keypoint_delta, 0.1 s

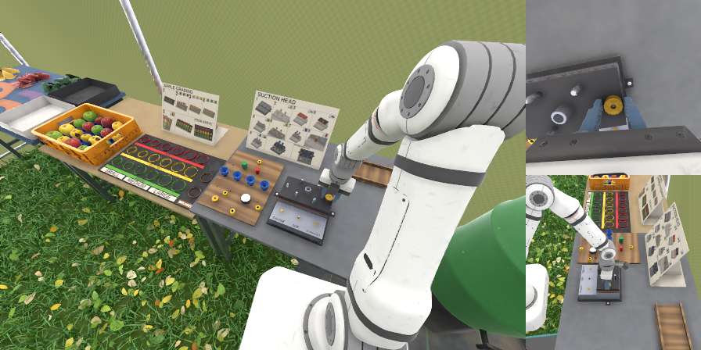R 259 630 417, 0 100 0, 87 0 -49, 36. Base. Camera 737, 0 76 64, 100 0 0

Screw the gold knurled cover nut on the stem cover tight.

R500500500499500498501500503 B500500500
